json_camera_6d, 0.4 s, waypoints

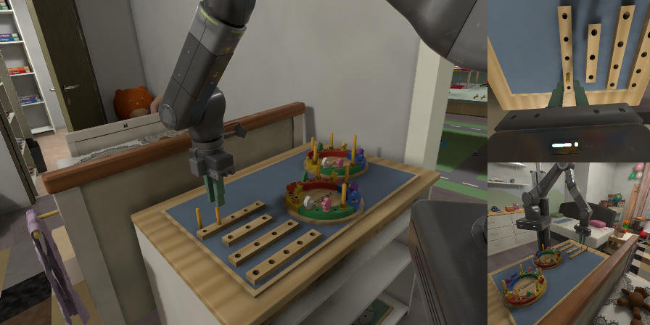R -65 85 700, 9 92 39, 65 24 -72, 20. Base. Camera 439, -9 -92 -39
{"arm": {"position": [-0.065, 0.085, 0.700], "rotation": [0.752, -0.318, 0.578, 0.654, 0.244, -0.717], "gripper": 0.020}, "base": [0.000, 0.000, 0.000]}

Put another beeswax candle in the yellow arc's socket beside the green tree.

{"arm": {"position": [-0.061, 0.122, 0.718], "rotation": [0.758, -0.316, 0.571, 0.647, 0.245, -0.722], "gripper": 0.020}, "base": [0.000, 0.000, 0.000]}
